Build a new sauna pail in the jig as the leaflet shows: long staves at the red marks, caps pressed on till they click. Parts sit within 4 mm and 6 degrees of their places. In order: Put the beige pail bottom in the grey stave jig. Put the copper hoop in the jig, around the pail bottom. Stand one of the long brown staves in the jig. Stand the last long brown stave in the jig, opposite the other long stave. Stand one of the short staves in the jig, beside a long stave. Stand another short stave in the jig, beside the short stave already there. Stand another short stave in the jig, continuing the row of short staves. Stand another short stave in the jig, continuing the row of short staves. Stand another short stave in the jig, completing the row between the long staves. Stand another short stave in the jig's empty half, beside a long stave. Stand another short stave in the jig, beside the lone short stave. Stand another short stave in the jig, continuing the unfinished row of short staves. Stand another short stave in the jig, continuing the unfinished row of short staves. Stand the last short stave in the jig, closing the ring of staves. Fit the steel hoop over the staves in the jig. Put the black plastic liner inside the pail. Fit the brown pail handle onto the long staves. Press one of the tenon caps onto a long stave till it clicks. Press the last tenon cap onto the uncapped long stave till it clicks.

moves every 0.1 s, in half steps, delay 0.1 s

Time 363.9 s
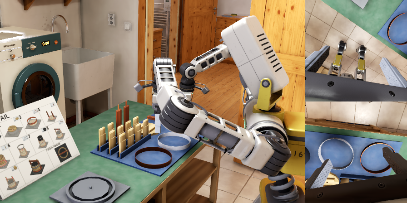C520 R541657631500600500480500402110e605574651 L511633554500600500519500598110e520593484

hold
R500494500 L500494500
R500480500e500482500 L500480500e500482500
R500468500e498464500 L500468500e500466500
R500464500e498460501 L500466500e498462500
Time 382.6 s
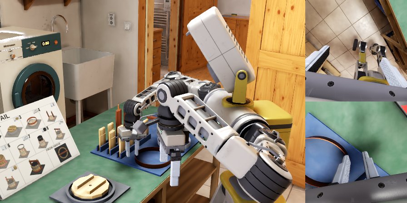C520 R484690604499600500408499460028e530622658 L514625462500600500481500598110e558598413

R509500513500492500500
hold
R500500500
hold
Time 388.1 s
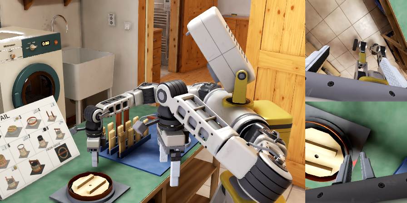C520 R447687582501600498494502600021e498629630 L513625462500600500481500598110e558598413

R522446621500462500500
R522448623500462500500
R522446621500460500505
R522446621502460499500
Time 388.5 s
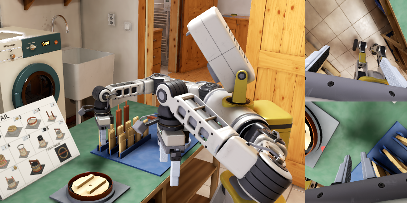C520 R452675608500600498466502594026e511623646 L513625462500600500481500598110e558598413

R522446621502462499500
R520448622502462500500
R520448622500460500505
R522446621500460500500
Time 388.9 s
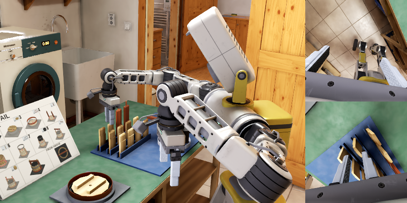C520 R456665631500600499443501582026e523618655 L513625462500600500481500598110e558598413

R522446621502462500500
R521448618502462500500
R519456610502464500503
R514486578502474500500
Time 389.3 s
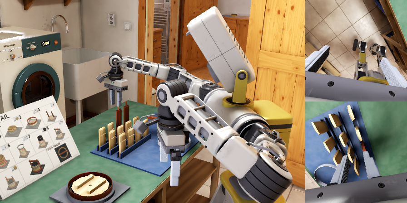C520 R460653657500600499422501563031e530616659 L514625462500600500481500598110e558598413

R508514545502486500500
R502518519502494500500
hold
hold
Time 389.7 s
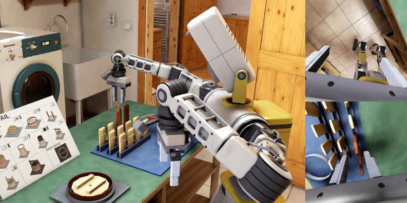C520 R463653669500600500415500552034e532616660 L513625462500600500481500598110e558598413

R500500500
hold
R500512500
R499530498
R500548498
